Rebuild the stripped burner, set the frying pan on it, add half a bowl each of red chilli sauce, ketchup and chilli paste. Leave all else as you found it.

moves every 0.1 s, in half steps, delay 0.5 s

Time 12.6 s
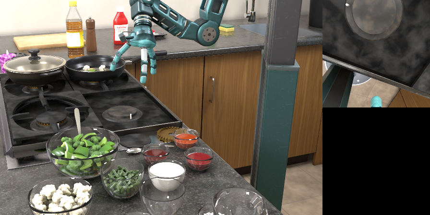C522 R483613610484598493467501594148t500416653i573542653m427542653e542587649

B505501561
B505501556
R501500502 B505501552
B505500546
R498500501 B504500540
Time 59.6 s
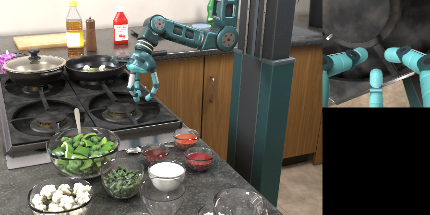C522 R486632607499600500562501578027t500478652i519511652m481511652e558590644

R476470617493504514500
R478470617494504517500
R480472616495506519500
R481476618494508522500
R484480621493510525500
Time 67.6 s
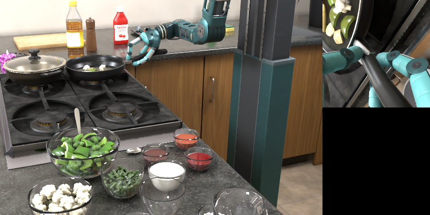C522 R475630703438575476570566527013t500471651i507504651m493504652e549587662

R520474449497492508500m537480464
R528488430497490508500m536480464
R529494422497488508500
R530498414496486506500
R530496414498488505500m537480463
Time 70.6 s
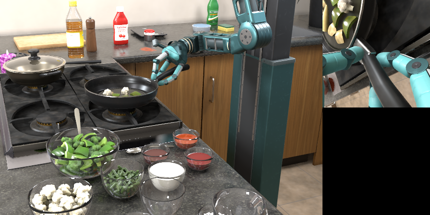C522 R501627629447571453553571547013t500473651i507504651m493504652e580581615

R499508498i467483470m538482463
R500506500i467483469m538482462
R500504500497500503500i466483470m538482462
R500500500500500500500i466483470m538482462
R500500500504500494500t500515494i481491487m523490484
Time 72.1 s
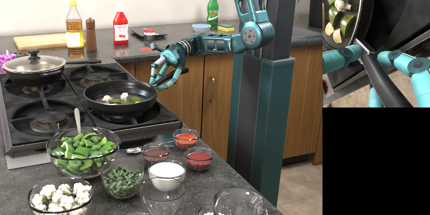C522 R500630629451576457557565550019t500469651i510506652m491505652e583581618

R500492500t500489500i511506500m488507500
R500488500t500496500m493504500
R500482500t500501500
R500472500497500503500t500503500
R500458500492500507500t500504500
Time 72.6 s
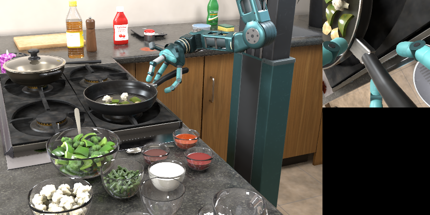C522 R500630629454578459559562552074t500447652i536521652m464520652e585581619

R501452497490496513500t500505500
R501452493491490515500t500505500
R500462483499478513500t500504500
R498478468509462511500
R498490458515450511500
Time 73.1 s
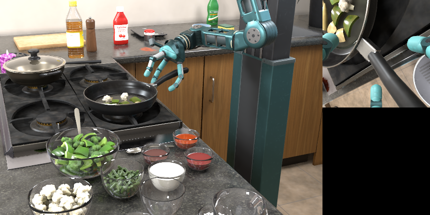C522 R500626629453578459558563552096t500439652i547527652m453527652e586581618

R499494451517444510500
R502498445519442510500
R503500443518442508500
R505502438518442508500
R508504434518440508500
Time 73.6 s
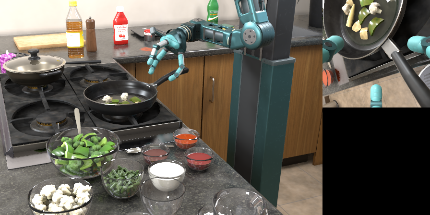C522 R500615625452572449542569559092t500445652i547527652m453527652e583582620

R510506429518440508500
R512508424517440506500
R516510418519442505500
R518512411521442504500
R523516402523442504500
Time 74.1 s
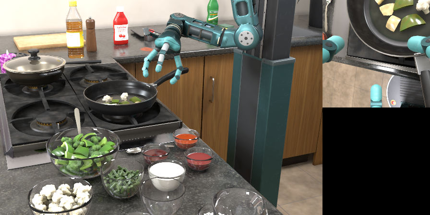C522 R502615610475578443499559581092t500445652i547527652m453527652e578587637

R528518394526446505500
R532518388528450506500
R534518383531456507500
R538518381534464510500
R543518381536470514500
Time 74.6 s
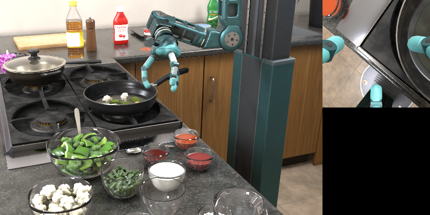C522 R506618589499588452451542577092t500445652i547527652m453527652e561589644

R540516395532476515500
R532512420523484514500
R521506451515492509500
R509502479
hold
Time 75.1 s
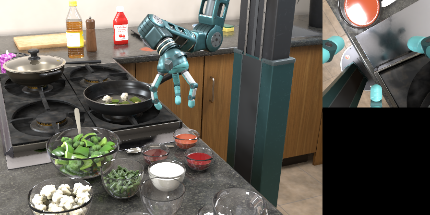C522 R515623561509598480420519557092t500445652i547527652m453527652e541586627

R497500503498500501500
hold
R500500500
R500504500
R500514500
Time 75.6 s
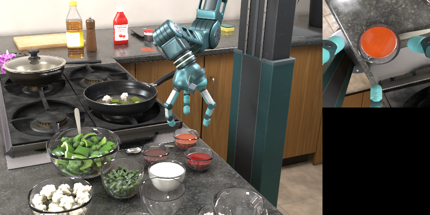C522 R523626543500600501412500547092t500445652i547527652m453527652e538579608

R496528501
R494538500
R496542500
R497538499
R500532500
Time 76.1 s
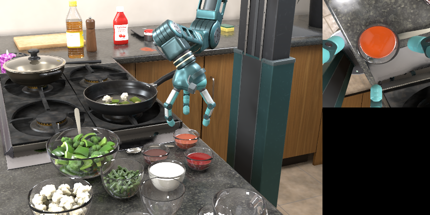C522 R522626543500600500412500547092t500445652i547527652m453527652e538579608

R500528500
R501524502t500506500i495497500m505497500
R500518500t500511500i490494500m510494500
R500512500t500512500i489494500m511494500
R500506500t500507500i494497500m506497500
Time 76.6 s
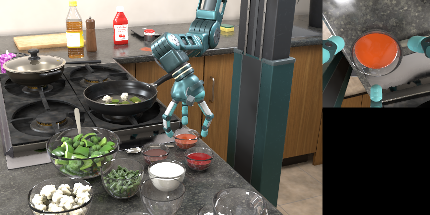C522 R521635543500600500412500547092t500445652i547527652m453527652e538580609

Rt500504499i495497499m505497499
Rt500508499i489494498m511494498
Rt500513497i483490495m517490495
Rm516491496
Rt500512497
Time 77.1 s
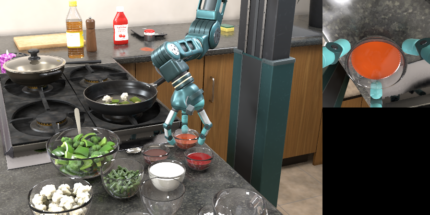C522 R521641543500600500412500547073t500455652i539522652m461522652e538580609

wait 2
R500492500
R500484500
R500468500
R498454501
R493442505500504500500
R484440513500510500500
R461448533500520500500
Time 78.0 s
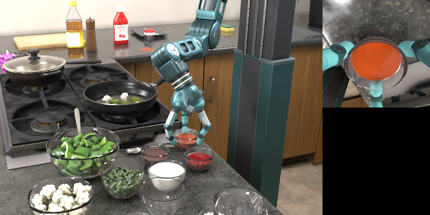C522 R521641543500600500412500547065t500459652i535520652m464521652e538580609

R439456551500532500500
R427460560502540499500
R426460562502542499500
R427462564500542500500
R427464566500544500500
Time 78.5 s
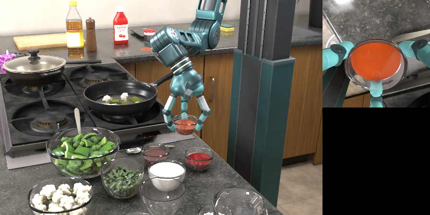C522 R520629544500600500414500550065t500459652i535520652m464521652e538580610

R429468565501546502500
R428470568503548501500
R430476572502548499500
R429482574500548500500
R430494573501548502500
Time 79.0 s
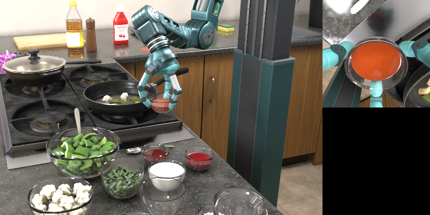C522 R502618559500600500436501576065t500459652i535520652m464521652e533582618

R433504575501546502500
R443514566496540501500
R455520555492534501500
R475520534481520501500
R493514514473506502500
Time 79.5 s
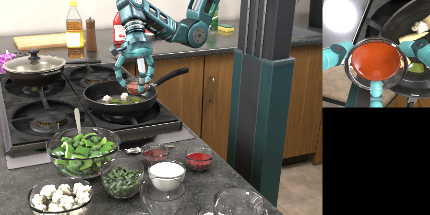C522 R483611578501600500474501597065t500459652i535520652m464521652e528582626

R501510504469500504500
R503508501469500504500
R501506502473500502500t500514497i483490495m517490495
R501504502479500502500
hold
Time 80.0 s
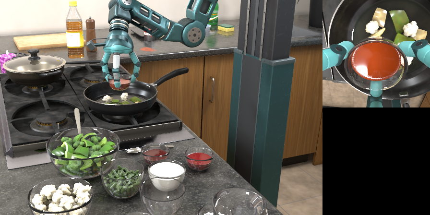C522 R469614593500600492507508599065t500459652i535520652m464521652e528584634

hold
R499498498500500500500
hold
R500500500498500501500
R500500504486500502500
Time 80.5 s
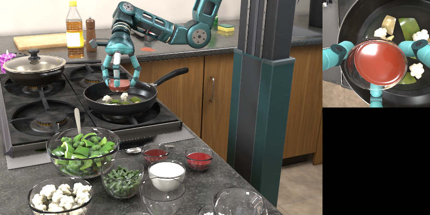C522 R469616593497594467507533594065t500459652i535520652m464521652e534586639

R500498506475500502500
R500496506468500502500
R500498506467500503500
R500496506467500503500
R500494506467500503500
R501492508468500502500
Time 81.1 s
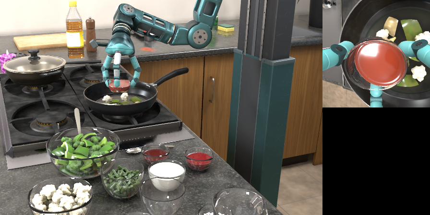C522 R469617593497593462507538592065t500459652i535520652m464521652e535586640

R501494508470500501500
R500496504481500501500
R501498502
hold
hold
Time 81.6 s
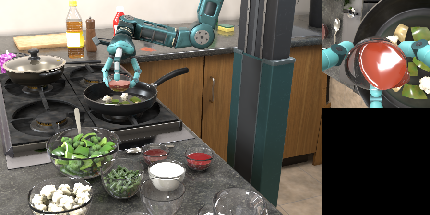C522 R469615593495577437506564577065t500459652i535520652m464521652e538587644

hold
hold
hold
hold
hold
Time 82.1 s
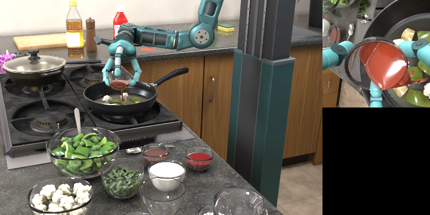C522 R469614594495567426505574567065t500459652i535520652m464521652e539587645

hold
hold
R500500500
hold
hold
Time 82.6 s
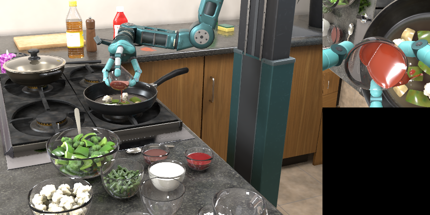C522 R469614594495567426505574567065t500459652i535520652m464521652e539587645

hold
hold
hold
hold
hold
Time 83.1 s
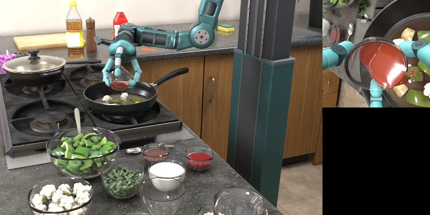C522 R469614594495568426505574567065t500459652i535520652m464521652e539587645

R500500500
hold
R499500498504500500500
R500502496515500500500
R500504494525500498500
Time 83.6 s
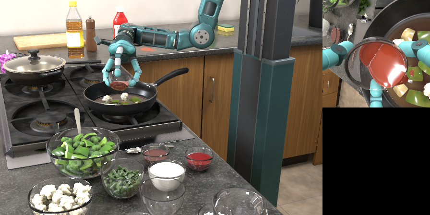C522 R469614594495568426505574567065t500459652i535520652m464521652e539587645

R501506493531500496500
R499504492532500498500
R500504494532500498500
R500502494530500499500
R500500496529500497500
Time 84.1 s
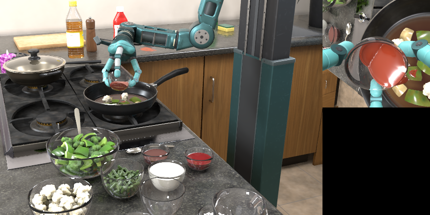C522 R469614594495571430505570571065t500459652i535520652m464521652e539587644

R499498496527500498500
R499496498523500499500
R499494498523500499500
R501492497529500497500
R500490496535500497500
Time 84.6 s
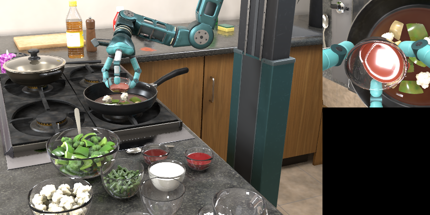C522 R469616593496588452506548588065t500459652i535520652m464521652e537587642

R500488496538500498500
R507486486533494497500
R525480466522480500500
R545478445511466500500
R559484433504458500500
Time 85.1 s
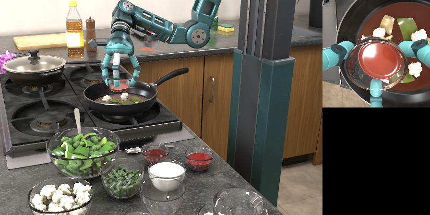C522 R469616593498597475507525597065t500459652i535520652m464520652e532585638

R568492427500454500500
R570504428499452498500
R570516428499452498500
R571524430499454498500
R570528433500454500500
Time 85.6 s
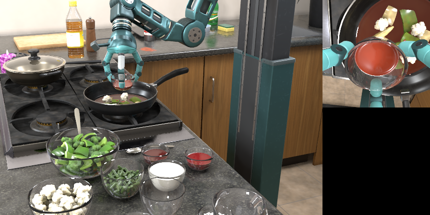C522 R474612587500600500494500600065t500459652i535520652m465520652e527583629

R571530435498454501500
R571532437497456499500
R571534437499458498500
R572536438499460498500
R571538441499460498500
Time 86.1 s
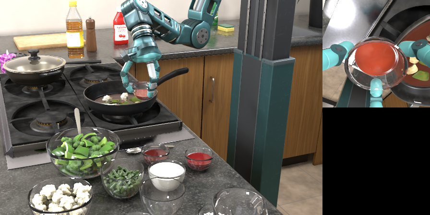C522 R492614568500600500453500588065t500459652i535520652m465520652e531582622

R563540449497466499500
R542542466498478501500
R522546485500490500500
R507550495
R500546500
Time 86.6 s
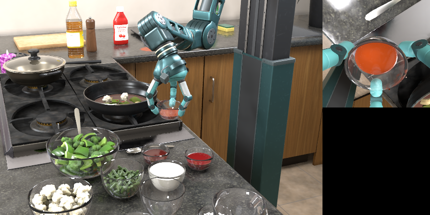C522 R511623551500600501422500563065t500459652i535520652m465520652e536581613

R499534503
R498520501
R500512500
R500506500
hold
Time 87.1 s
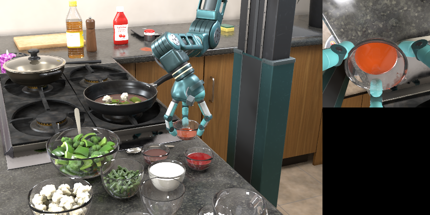C522 R521635543500600501412500548065t500459652i535520652m465520652e538580608

hold
hold
hold
hold
hold
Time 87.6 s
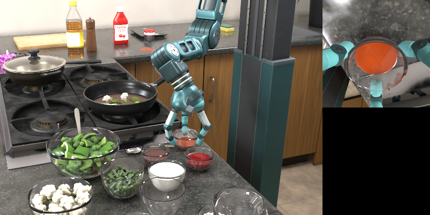C522 R521641543500600500412500548065t500459652i535520652m464521652e538580609

hold
hold
R500500500t500509498i488493497m512493497
Rt500502500i497498500m503498500
R500498500t500499500i501500500m499500500
